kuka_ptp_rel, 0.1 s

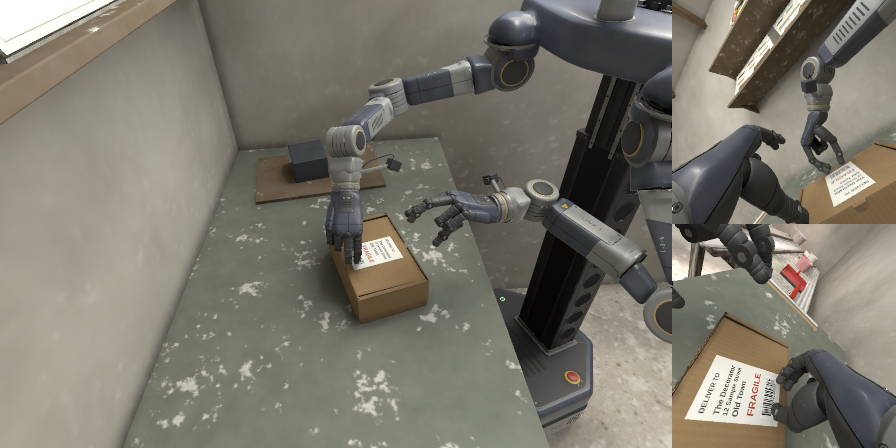R joints 19 78 -78 65 87 -60 -29, 596 6 951, 7 -2 -100, 36 93 0, 25, tips 14 28 124, 24 69 126, 6 66 125, -10 40 66, -21 39 60. L joints 63 41 -125 127 -57 -69 82, 456 73 1018, 82 -10 -56, -56 5 -83, 94, tips 15 7 124, 23 -103 125, 6 -101 126, -10 -41 66, -22 -39 60. Torso joints 574. Base. Camera 800 626 1575, -21 -74 -64, -94 34 -9

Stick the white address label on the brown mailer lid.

R: PTP_REL {A1 1.19, A2 -0.07, A3 -0.72, A4 2.96, A5 -0.76, A6 0.31, A7 2.11}
R: GRIP(23.8)
R: SET_index({index_x 0.7, index_y -2.7, index_z -1.1})
L: PTP_REL {A1 5.07, A2 5.40, A3 -2.29, A4 2.52, A5 1.82, A6 2.46, A7 3.00}
L: GRIP(96.0)
